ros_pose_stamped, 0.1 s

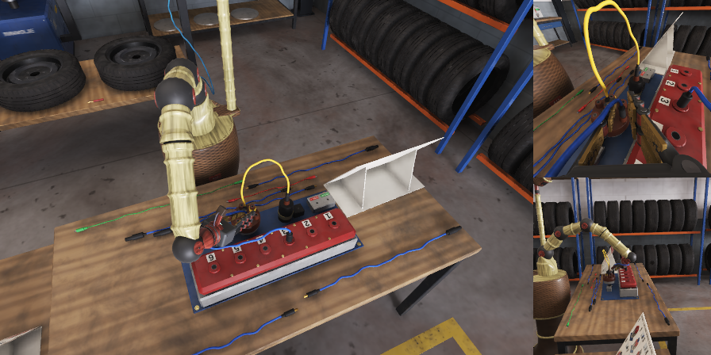R 601 -8 182, -42 77 -49, 88 48 0, 22. Base. Camera 1163 -217 1059, -59 30 -75, 44 90 1
pose: {position: {x: 0.6006, y: -0.0078, z: 0.1817}, orientation: {x: -0.440, y: -0.743, z: -0.259, w: 0.433}}
gripper: {position: 0.0223}
base: {forward: 0.0000, left: 0.0000, turn_left: 0.000}

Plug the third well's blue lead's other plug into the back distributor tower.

pose: {position: {x: 0.6016, y: -0.0057, z: 0.1836}, orientation: {x: -0.397, y: -0.781, z: -0.221, w: 0.428}}
base: {forward: 0.0000, left: -0.0001, turn_left: 0.000}
